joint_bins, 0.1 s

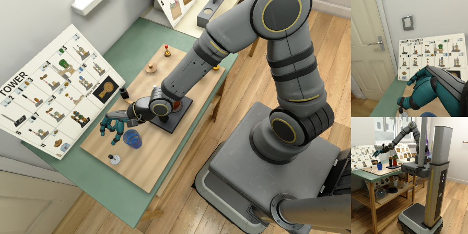R joints 18 32 51 122 -10 -19 44, 458 322 938, -2 79 -62, 100 3 0, 22, tips 13 15 105, 13 63 105, 5 36 62. Torso joints 523. Base. Camera 137 320 1486, 33 -29 -90, -77 -64 -8

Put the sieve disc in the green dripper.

113 139 116 121 136 122 119 69 128 128 128 128 128 128 128 128 128 128 128 128 128
